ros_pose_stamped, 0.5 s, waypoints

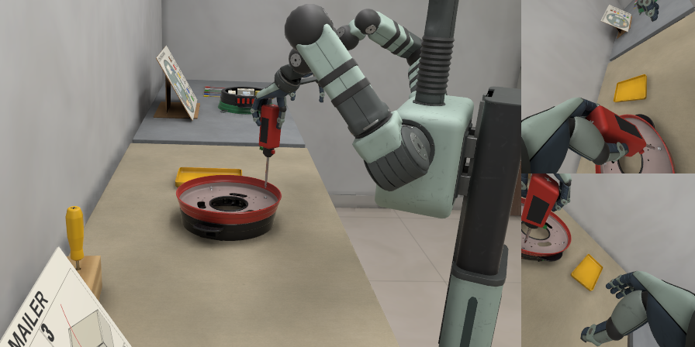R 431 -287 278, 0 0 -100, 97 26 0, 70, tips 12 -2 104, 17 81 106, 3 81 105, -11 81 102. L 441 -43 253, 0 0 -100, -97 26 0, 37, tips 13 -13 104, 18 -61 105, 3 -63 105, -10 -57 102. Base. Camera -103 1272 611, 37 -87 -33, -91 -41 5
right_pose: {position: {x: 0.4312, y: -0.2868, z: 0.2777}, orientation: {x: 0.609, y: 0.793, z: 0.001, w: 0.002}}
right_gripper: {position: 0.0700}
right_thumb: {thumb_x: 0.0125, thumb_y: -0.0018, thumb_z: 0.1040}
right_index: {index_x: 0.0174, index_y: 0.0805, index_z: 0.1055}
right_middle: {middle_x: 0.0035, middle_y: 0.0810, middle_z: 0.1052}
right_ring: {ring_x: -0.0108, ring_y: 0.0810, ring_z: 0.1022}
left_pose: {position: {x: 0.4414, y: -0.0431, z: 0.2530}, orientation: {x: -0.608, y: 0.794, z: -0.001, w: 0.002}}
left_gripper: {position: 0.0370}
left_thumb: {thumb_x: 0.0125, thumb_y: -0.0126, thumb_z: 0.1043}
left_index: {index_x: 0.0175, index_y: -0.0610, index_z: 0.1050}
left_middle: {middle_x: 0.0031, middle_y: -0.0633, middle_z: 0.1052}
left_ring: {ring_x: -0.0104, ring_y: -0.0571, ring_z: 0.1021}
base: {forward: 0.0000, left: 0.0000, turn_left: 0.000}

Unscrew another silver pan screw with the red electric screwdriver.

right_pose: {position: {x: 0.4307, y: -0.2868, z: 0.2777}, orientation: {x: 0.609, y: 0.793, z: 0.001, w: 0.002}}
right_thumb: {thumb_x: 0.0126, thumb_y: -0.0018, thumb_z: 0.1041}
right_index: {index_x: 0.0175, index_y: 0.0812, index_z: 0.1054}
right_middle: {middle_x: 0.0035, middle_y: 0.0815, middle_z: 0.1052}
right_ring: {ring_x: -0.0108, ring_y: 0.0808, ring_z: 0.1022}
left_pose: {position: {x: 0.4419, y: -0.0456, z: 0.2417}, orientation: {x: -0.608, y: 0.794, z: 0.000, w: 0.002}}
left_gripper: {position: 0.0220}
left_thumb: {thumb_x: 0.0130, thumb_y: -0.0426, thumb_z: 0.0963}
left_index: {index_x: 0.0168, index_y: -0.0456, index_z: 0.1009}
left_middle: {middle_x: 0.0032, middle_y: -0.0536, middle_z: 0.1031}
left_ring: {ring_x: -0.0093, ring_y: -0.0536, ring_z: 0.1011}
base: {forward: -0.0001, left: 0.0000, turn_left: 0.000}
